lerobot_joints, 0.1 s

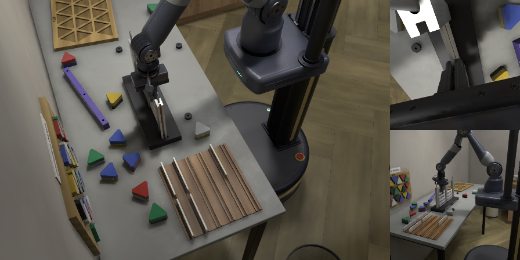R joints -8 45 94 0 42 99, 491 64 146, -1 0 -100, 100 -1 -1, 4. Torso joints 587. Base. Camera 676 913 1167, -21 -53 -82, -93 38 -1
{"j1.pos": -8.3, "j2.pos": 45.0, "j3.pos": 93.6, "j4.pos": 0.1, "j5.pos": 41.7, "j6.pos": 98.8, "grip.pos": 3, "t1.pos": 587.5, "forward.pos": 0.0, "left.pos": 0.0, "turn_left.pos": 0.0}

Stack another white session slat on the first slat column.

{"j1.pos": -8.4, "j2.pos": 45.1, "j3.pos": 93.6, "j4.pos": 0.1, "j5.pos": 41.6, "j6.pos": 98.8, "grip.pos": 14, "t1.pos": 587.4, "forward.pos": 0.0, "left.pos": 0.0, "turn_left.pos": 0.0}
